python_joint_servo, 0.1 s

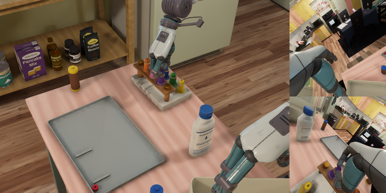R joints 78 101 -83 120 97 -30 -18, 489 -496 1012, 7 3 -100, 87 49 7, 5, tips 24 39 133, 27 73 136, 9 55 81. L joints 105 46 -63 112 66 -98 58, 686 158 1330, 0 0 -100, -100 0 0, 119, tips 22 14 152, 30 -130 154, 6 -130 154. Torso joints 531. Base. Camera 1052 411 1886, -35 -64 -68, -88 47 2
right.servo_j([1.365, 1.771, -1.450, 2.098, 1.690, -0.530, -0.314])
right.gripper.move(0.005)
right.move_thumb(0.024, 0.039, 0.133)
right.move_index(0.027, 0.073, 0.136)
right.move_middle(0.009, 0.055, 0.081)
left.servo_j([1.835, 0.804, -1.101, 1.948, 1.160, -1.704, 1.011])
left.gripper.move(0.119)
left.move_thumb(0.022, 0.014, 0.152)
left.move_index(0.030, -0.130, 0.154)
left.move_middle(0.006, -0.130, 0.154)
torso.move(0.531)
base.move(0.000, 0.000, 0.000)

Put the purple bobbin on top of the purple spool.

right.servo_j([1.360, 1.769, -1.454, 2.098, 1.683, -0.521, -0.312])
right.gripper.move(0.000)
right.move_thumb(0.024, 0.042, 0.132)
right.move_index(0.028, 0.069, 0.134)
left.servo_j([1.835, 0.804, -1.100, 1.949, 1.161, -1.704, 1.011])
